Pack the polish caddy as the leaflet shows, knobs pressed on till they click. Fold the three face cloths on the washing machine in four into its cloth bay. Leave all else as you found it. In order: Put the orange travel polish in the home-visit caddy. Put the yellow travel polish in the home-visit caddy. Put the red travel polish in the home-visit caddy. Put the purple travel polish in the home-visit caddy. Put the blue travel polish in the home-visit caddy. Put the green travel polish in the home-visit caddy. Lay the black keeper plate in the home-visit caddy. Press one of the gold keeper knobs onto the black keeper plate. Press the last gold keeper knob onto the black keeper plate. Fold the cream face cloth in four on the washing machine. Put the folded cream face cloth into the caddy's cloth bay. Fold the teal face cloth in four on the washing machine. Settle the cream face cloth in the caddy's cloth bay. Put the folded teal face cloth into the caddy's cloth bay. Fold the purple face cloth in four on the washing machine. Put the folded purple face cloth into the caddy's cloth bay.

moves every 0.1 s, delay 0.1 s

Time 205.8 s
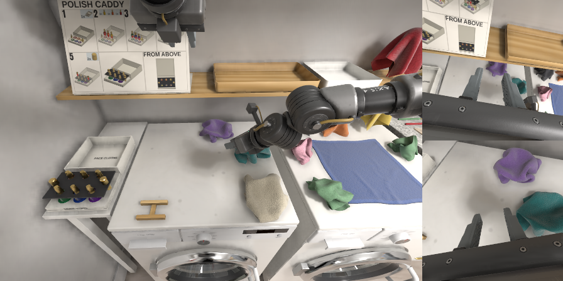C541 R514607365456570557579500561040e602534321 L481526360503563578600501495035e422477282 E497541

hold
hold
hold
hold
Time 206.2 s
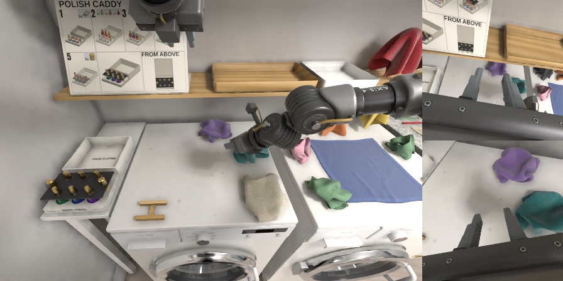C541 R514607365457570557579500561040e603534321 L480526360503563578600501495035e423477282 E497541

hold
hold
hold
R511502484495504497505
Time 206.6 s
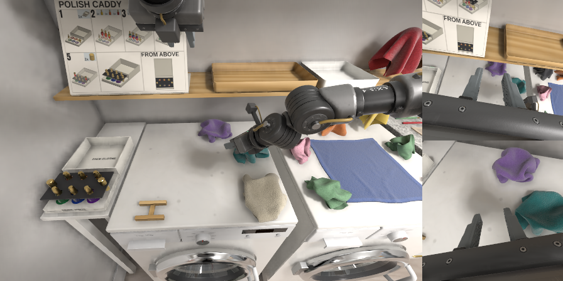C541 R514607365457570557579500561040e602534321 L480526360503563578600501495035e422477282 E497541

R524504469490508495510
R531504459488510493500
R532505458487511493510e496472492
R531505459487511493500e494472492
